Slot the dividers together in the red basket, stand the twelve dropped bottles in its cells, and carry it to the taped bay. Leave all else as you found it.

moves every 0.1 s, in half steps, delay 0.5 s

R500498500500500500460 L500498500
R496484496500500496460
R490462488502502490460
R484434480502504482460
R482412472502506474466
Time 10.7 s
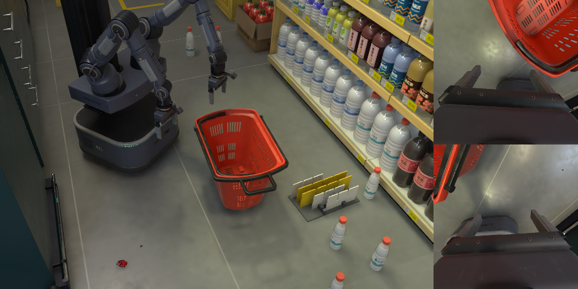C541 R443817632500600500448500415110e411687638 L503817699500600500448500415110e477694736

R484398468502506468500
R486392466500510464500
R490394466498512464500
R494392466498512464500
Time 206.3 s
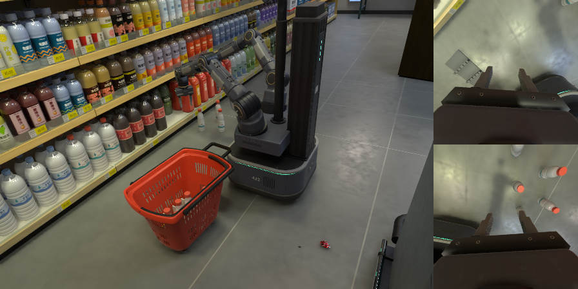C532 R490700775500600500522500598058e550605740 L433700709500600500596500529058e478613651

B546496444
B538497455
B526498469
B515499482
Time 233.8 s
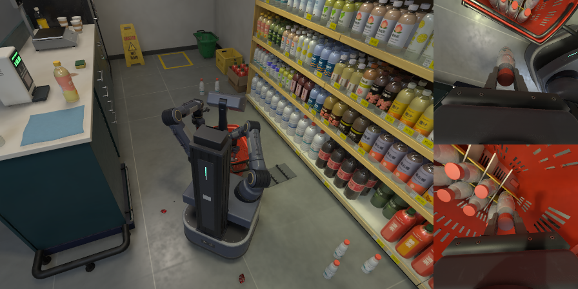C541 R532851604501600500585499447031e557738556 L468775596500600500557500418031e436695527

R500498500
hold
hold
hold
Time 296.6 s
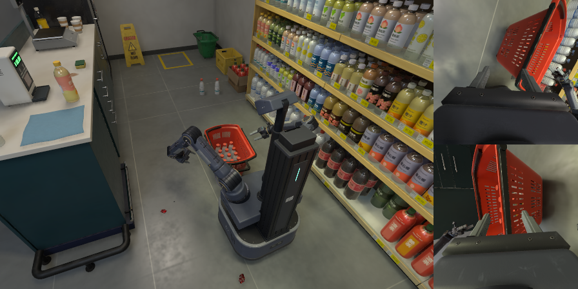C541 R576825639417554510555582515070e662747582 L455819574549573548556431546071e465717512

L545510578514514496500
L536506560512510496500e510542540
L518502530
L506500510
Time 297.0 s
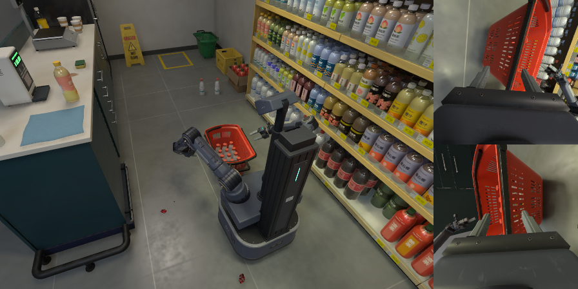C541 R576825639417554510555582515070e662747581 L467822595559563550557423530071e463727522

L498498500
hold
hold
hold
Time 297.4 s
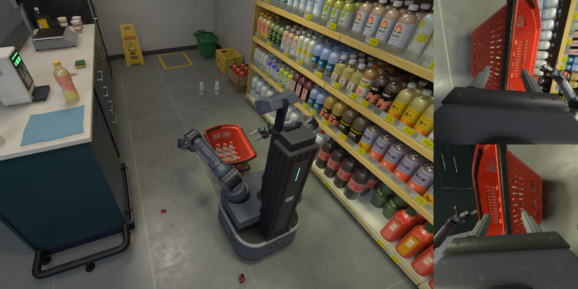C541 R576825639417554510555582515070e662747582 L477824612567555550556418516071e464738532

L498498498
hold
L498500498
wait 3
R478512502 L518512512
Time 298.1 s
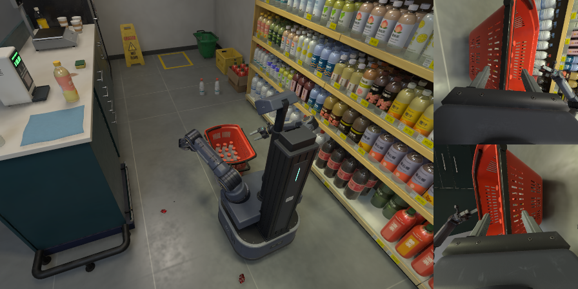C541 R576825639417554510555582515070e662747581 L478824613567554550555418515071e464738533

R454528506 L538528528
R432544509 L556544540
R428546509 L558546544
R438538507 L550538536
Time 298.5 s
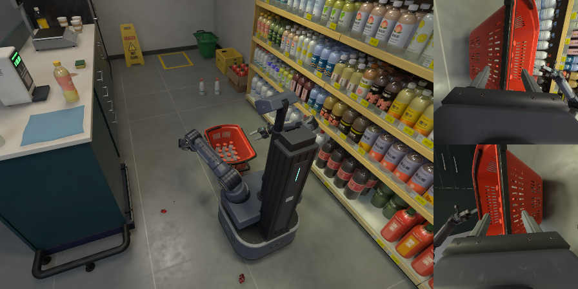C541 R576825639417554510555582515070e662747581 L478825613567555550555418515071e464739533

R458526504 L534526526
R480512502500500500500 L516514512
hold
hold
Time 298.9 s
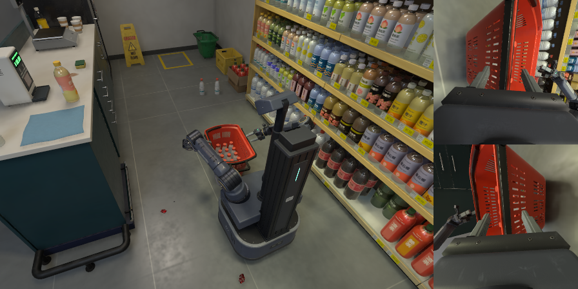C541 R566831641417554510555582515070e658752586 L486831619567555550555418515071e466743537

R500498498500500500460 L500496498500500500460
R500498498500500500460 L500498498500500500460
R500498500500500500460 L500498500500500500460
R500498500 L500500500500500500460
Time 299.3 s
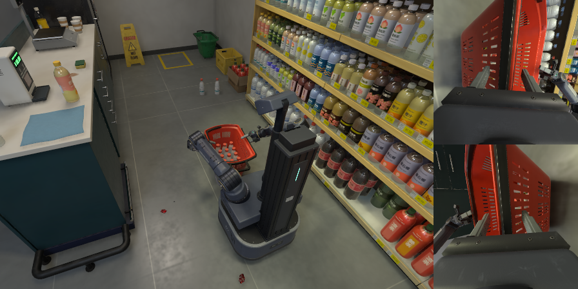C541 R559836642417554510555582515070e652758591 L492836624567555550555418515071e469748541

R500498500500500500460 L500498500500500500460
R498498498500500500460 L500498498500500500466
R500498498500500500461
hold
R502500500
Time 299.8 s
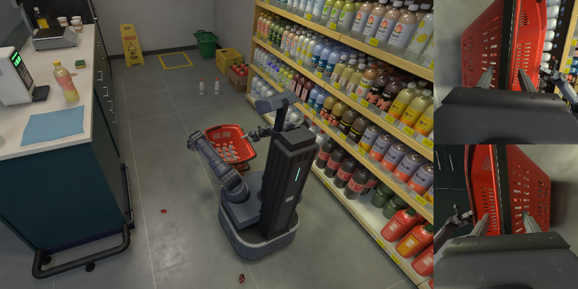C541 R559836642417554510555582515068e652758591 L492836624567555550555418515048e469748541

hold
hold
hold
R502490500 L500490498
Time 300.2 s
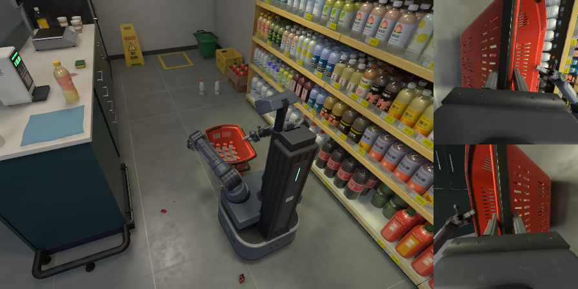C541 R558836642416554509555582515028e652758591 L492836624567554550555418515032e469748541

R502478500 L500478498
R502456500 L498456500
R500432502 L498434502
R500410504 L498410502
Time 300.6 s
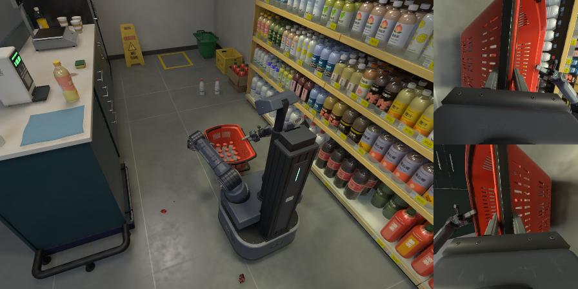C541 R558836642416554509555582515028e652758591 L492836624567554550555418515032e469748541

R502396504 L494396500
R502406502 L494404502e516448488
R502422502 L492420502
R502452502 L494450502
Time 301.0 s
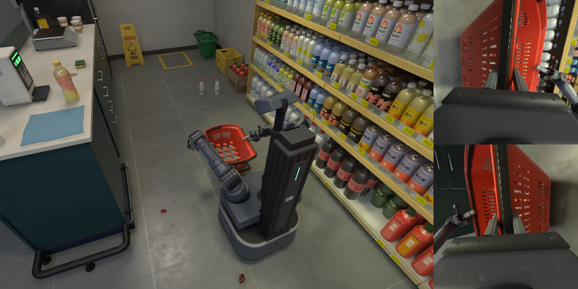C541 R559835641417555509556582514028e652756591 L492834623567555549555418516032e469747541

L494464500
hold
hold
L494476502
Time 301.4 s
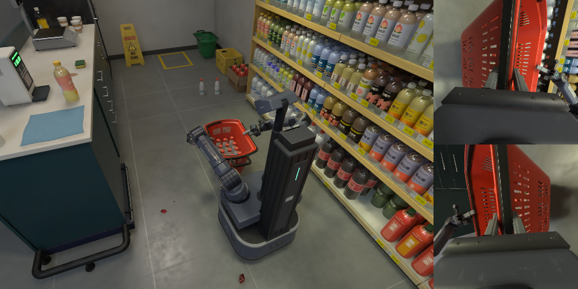C541 R559820641417556509556581514028e652744588 L492820623567555549555418516032e471736538

B502500500
R504476502502500502500 B505500500
B509500501
B513500501
R502478504 B517500501
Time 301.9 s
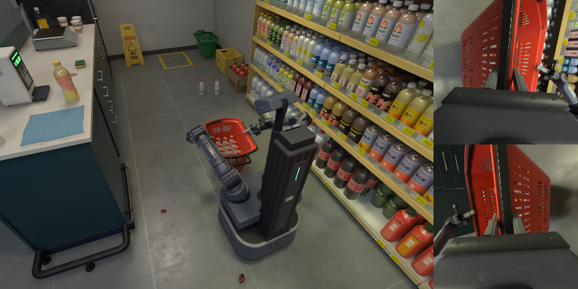C541 R559818641417555509556582515028e652742587 L492818623567555550555418516032e472734537

B521500500
B524501500
B528501501
B531501501
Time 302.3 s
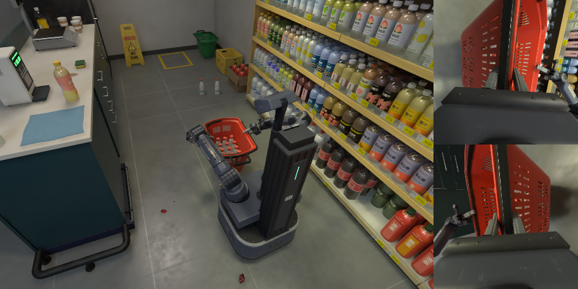C541 R558817643417556509556581514028e651742588 L492818625567555550555418516032e471734539

B535500501
B538500501
B542500501
B545501501
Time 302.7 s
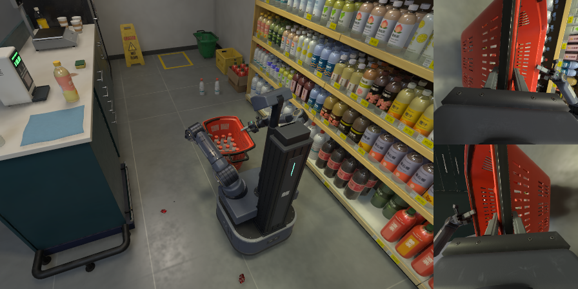C541 R554818650417556509556581515028e647742596 L488818632567555550555418516032e468734546

B548501501
B552501502
B555501502
B556501502
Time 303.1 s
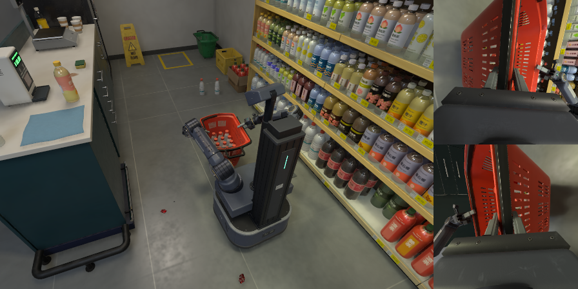C541 R548818663417556509556581515028e641742609 L482818644567555550555418516032e462734558

B558501501
B562501501
B564501502
B566501502
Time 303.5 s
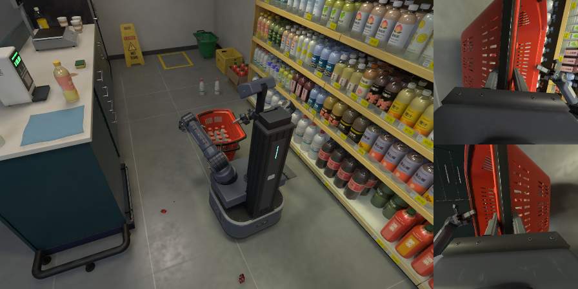C541 R539818681417556508556581515028e632742627 L472818662567555550555418517032e453734576

B569501502
B572501502
B572501502
B573501502
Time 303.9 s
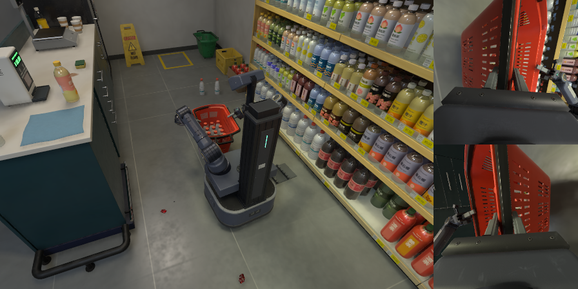C541 R527818703417556508556581515028e621742649 L461818683567555550555418517032e442734597

B576501502
B577501502
B576501502
B577501502
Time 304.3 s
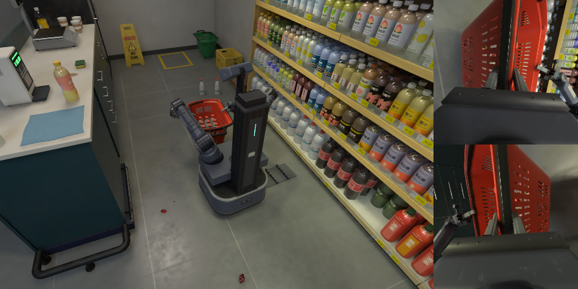C541 R514818728417556507556581515028e608742675 L448818709566555551555418517032e430734622

B579501503
B581501503
B582501502
B581501502
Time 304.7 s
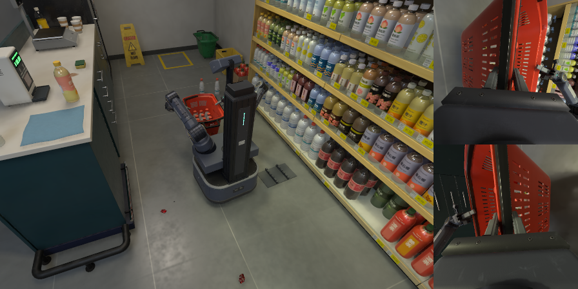C541 R499818756417556507556581516028e593742704 L433818736566555551555418517032e416734650

B580502502
B579502502
B580501502
B579501502
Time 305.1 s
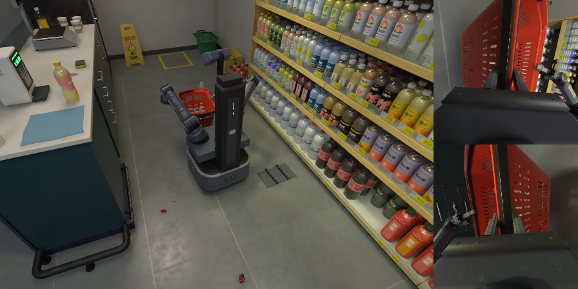C541 R484818785417556506556581516028e578742733 L418818764566555551555418518032e401734678

B577501502
B579501502
B576501503
B576501502
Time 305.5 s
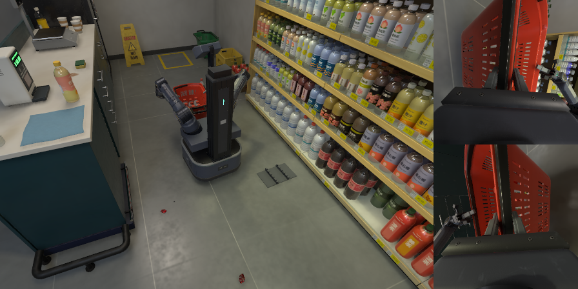C541 R468818815417556506556581517028e562742764 L402818794565555552555418518032e385734707

B574502502
B573501502
B571501502
B568501502
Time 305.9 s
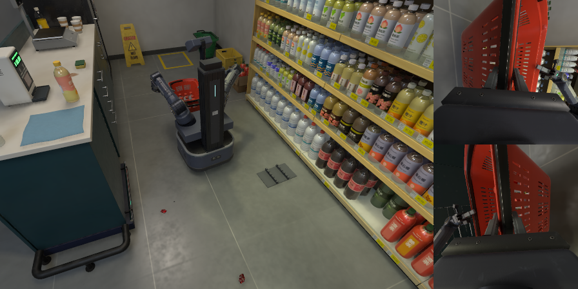C541 R454818840417556505556581517028e547742793 L388818819565555552555418518032e370734735

B565501502
B564501502
B561501502
B560501501
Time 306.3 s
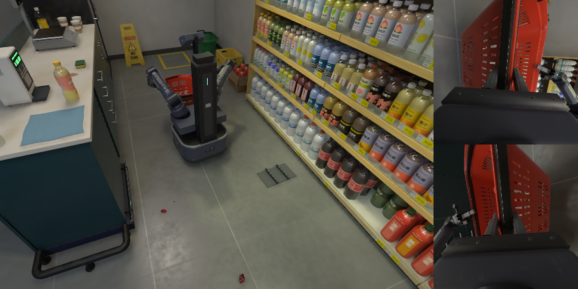C541 R436818871417556505555581518028e532742821 L371818849565555553554418518032e355734762

B556501501
B554501501
B551501502
B547501502
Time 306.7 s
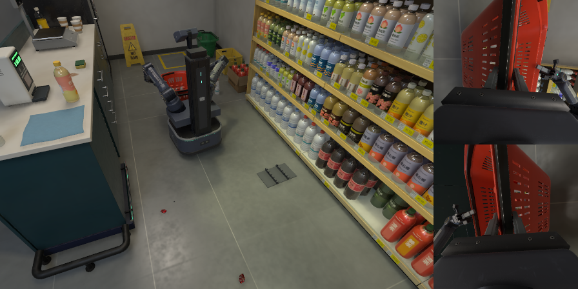C541 R423818895417555504555581518028e518742845 L357818873564555553554418519032e342734786

B544500501
B542500501
B538500501
B535501501
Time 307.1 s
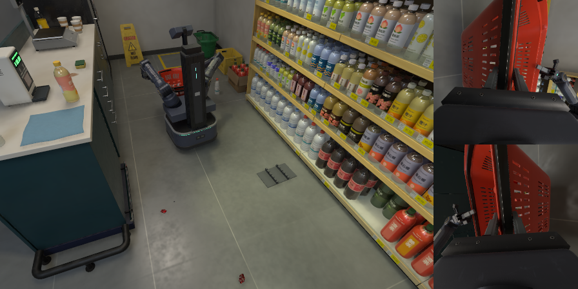C541 R411818916417556504555581518028e507742867 L346818894564555553554418519032e331734806

B531501501
B527501501
B523500501
B519500500
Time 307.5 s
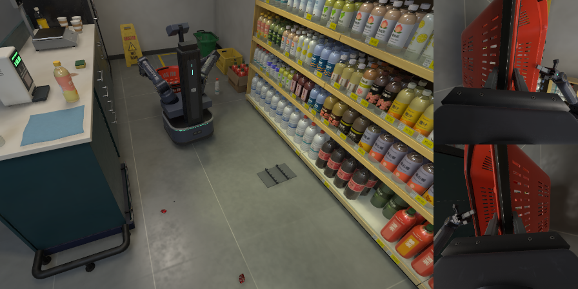C541 R402818930417555504555581519028e498742883 L337818908564555554554418519032e322734822

B516500500
B513500500
B509500501
hold
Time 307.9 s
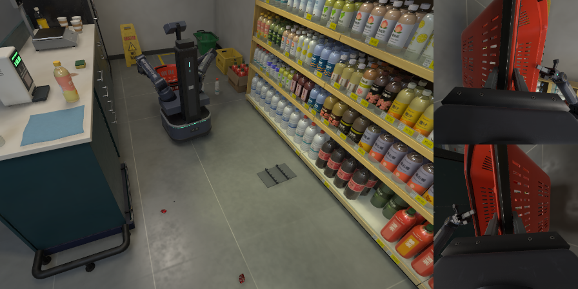C541 R394818944417555503555581519028e491742895 L329818921564555554554418519032e315734834

B502500500
B505500499
B511499499
B517498500
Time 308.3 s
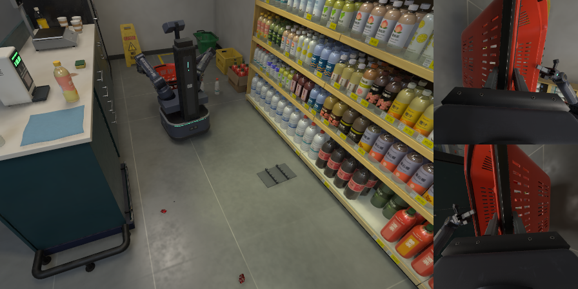C541 R391818950417556503555581519028e487742901 L326818927564555554554418519032e312734840

B523497500
B529497499
B534497498
B540496498
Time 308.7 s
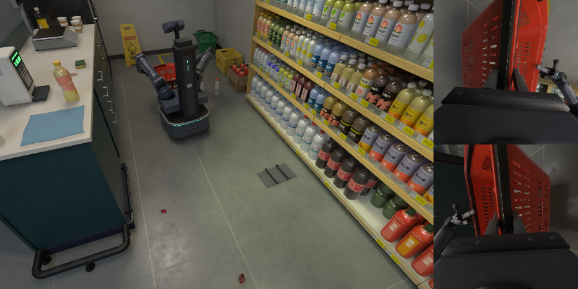C541 R390818951417556503555581518028e486742903 L325818928564555554554418520032e311734841

B545496498
B551495498
B555495498
B559494498
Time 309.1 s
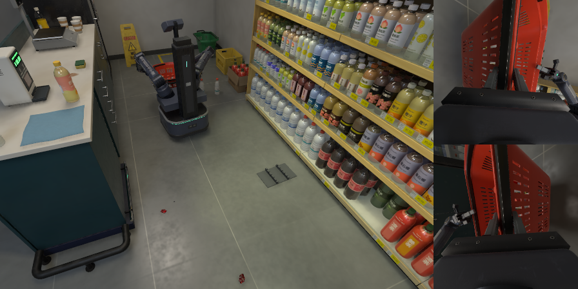C541 R387818959417556503555581519028e483742911 L322818937564555554554418519032e308734850

B562494498
B565494497
B567493497
B571493497
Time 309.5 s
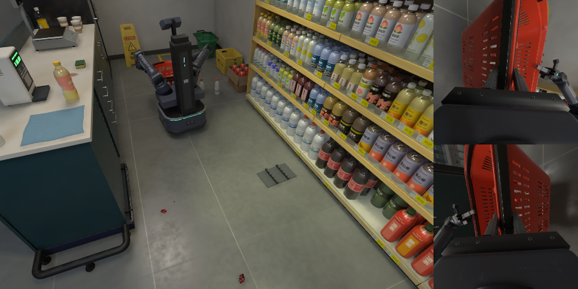C541 R381818976417556504555581518028e477742928 L316818954564555553554418519032e301734867

B574493497
B576493497
B575492497
B577492497
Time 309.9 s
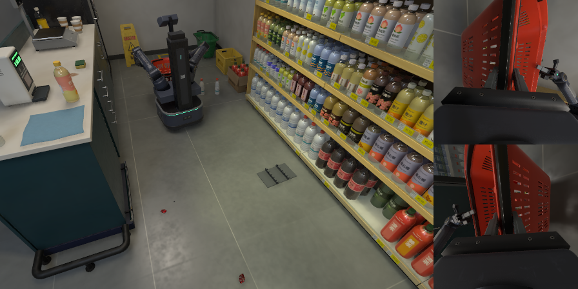C541 R372818999417556504555581518028e468742951 L307818979565555553555418519032e292734892

B579492497
B577493497
B576492497
B575492497
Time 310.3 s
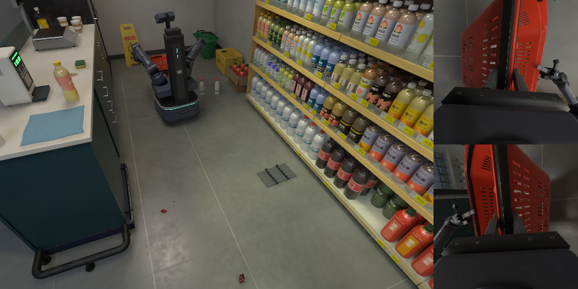C541 R363818999417556505556581517028e458742978 L297818999565555552555418518032e281734921

B573493497
B573493497
B570493497
B566493498
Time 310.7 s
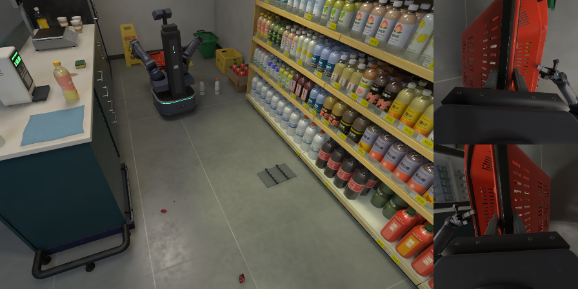C541 R352818999417556506556581517028e447742999 L287818999565555552555418517032e270734952

B565494498
B560495498
B556495497
B552495498
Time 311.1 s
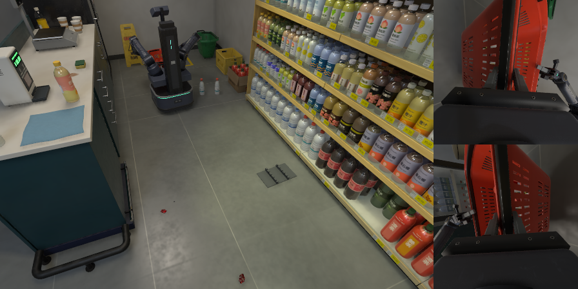C541 R343818999417556506556581516028e437742999 L277818999566555551555418517032e259734982

B547495498
B542496498
B536496498
B531497499
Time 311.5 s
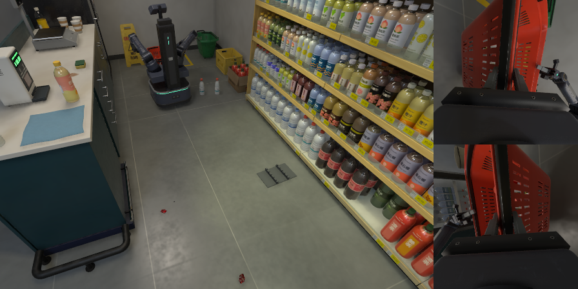C541 R336818999417556507556581516028e429742999 L270818999566555551555418517032e251734999

B525497500
B519498500
B513499499
B507500499
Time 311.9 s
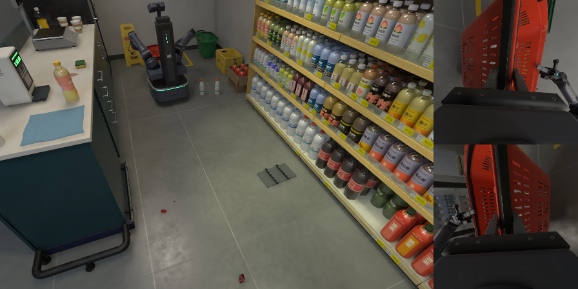C541 R330818999417555508556581516028e423742999 L263818999566555551555418516032e244734999

B503499500
B504495500
B509490500
B515485500
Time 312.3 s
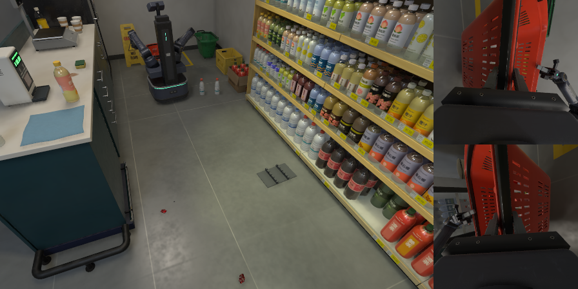C541 R326818999417555508556581516028e419742999 L260818999567555550555418516032e241734999

B520480501
B524475501
B528470501
B532466501
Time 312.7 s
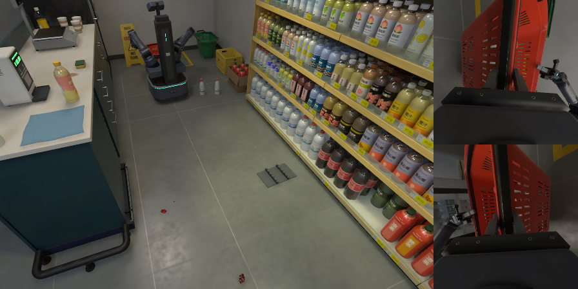C541 R326818999417556508556581515028e419742999 L259818999567555550555418516032e240734999

B537462501
B541457501
B543455501
B545452501
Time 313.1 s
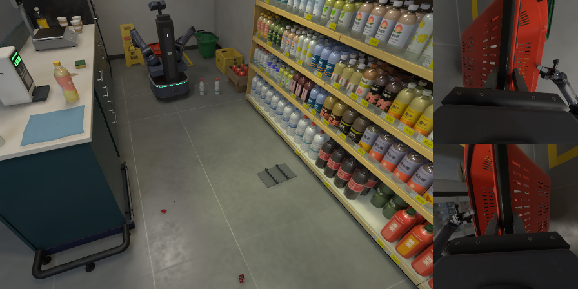C541 R329818999417556508556581516028e423742999 L263818999567555550555418516032e244734999

B548450501
B550448501
B551447502
B553445502
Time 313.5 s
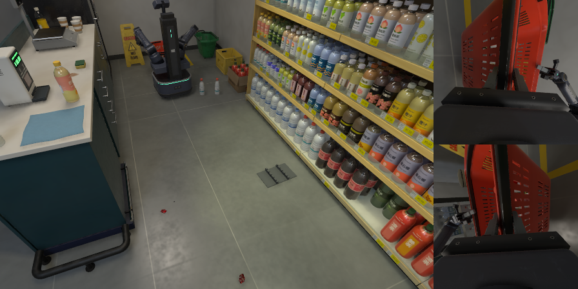C541 R336818999417556507556581515028e430742999 L270818999566555550555418517032e252734999

B553445501
B554444501
B552445501
B552446502
